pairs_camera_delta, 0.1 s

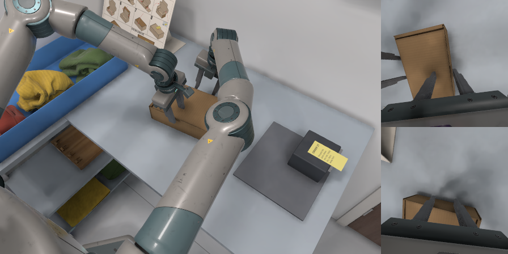R 58 -144 1051, -17 46 87, 86 51 -10, 60. L -49 -51 968, 11 46 88, -48 80 -35, 54. Base. Camera 828, -3 -59 -81

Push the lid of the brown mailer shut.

R: position x=+36 y=-20 z=-50 rotation rx=+1.1 ry=+1.9 rz=-0.2 | L: position x=+0 y=+0 z=+0 rotation rx=-0.2 ry=-0.2 rz=+0.1 grip=+1 | base forward=+0 left=+0 turn_left=+0.0
